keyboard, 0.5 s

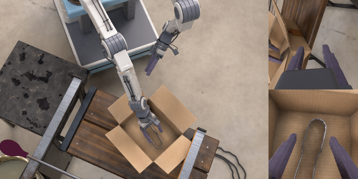R 185 1760 374, 39 82 -42, -73 0 -68, 66. L 147 1701 690, -41 63 -66, -11 68 72, 36. Camera 1802, 4 94 33, 100 -5 0

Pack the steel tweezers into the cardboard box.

R> a19 r100 w21
